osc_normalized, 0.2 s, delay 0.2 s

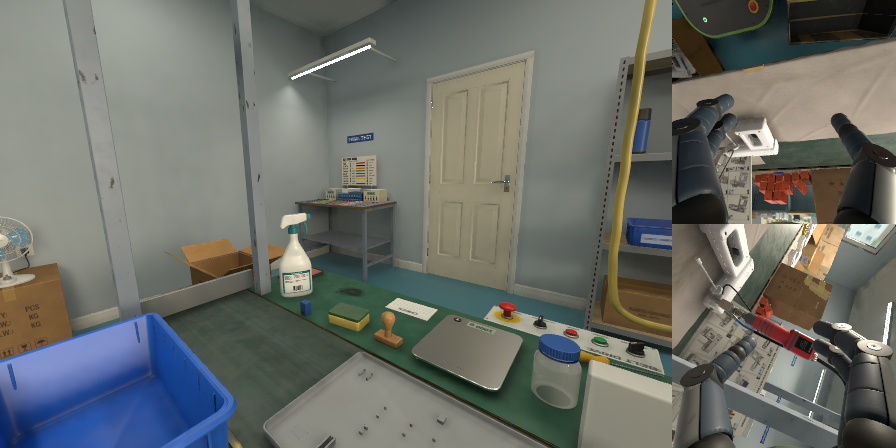R 375 -77 1006, 70 68 -21, -18 45 87, 62, tips 0 -40 146, 12 40 147, -12 40 147. L 266 281 924, 25 -7 -97, 28 96 0, 107, tips 0 63 145, 12 -62 147, -12 -61 147. Base. Camera 1039 -882 1139, -71 -69 -18, -69 72 -3

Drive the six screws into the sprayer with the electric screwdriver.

[0.044, 0.049, 0.107, 0.318, 0.061, -0.082, -0.09, 0.000, 0.000, 0.000, 0.000, 0.000, 0.000, 0.000, 0.000, 0.000, 0.000, 0.000, 0.000, 0.000, 0.000, 0.000, -0.69, 0.000, 0.000, 0.000, 0.000, 0.000, 0.000, 0.000, 0.000, 0.000, 0.000, 0.000, 0.000]
